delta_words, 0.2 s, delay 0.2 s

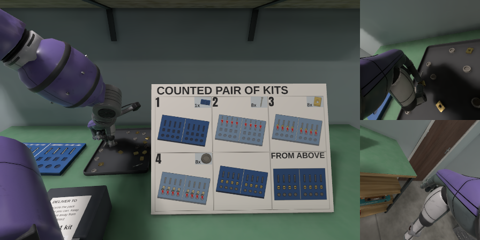R 424 130 -230, 12 98 12, 69 -18 70, 96, tips 15 -12 123, 21 106 124, 4 106 125, -13 107 122. L -254 345 500, -2 100 3, 72 3 -70, 0, tips 17 -34 106, 19 -56 108, 6 -44 68, -10 -41 60. Base. Head 45 27. Camera 369, 0 45 89, 100 0 0

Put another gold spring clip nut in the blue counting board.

R right 0t500500500i500500500m500500500r500500500 L left 5 up 5 near 1 ccw 1 close 1t500495498i501504498m500499497r500499498 B500500500
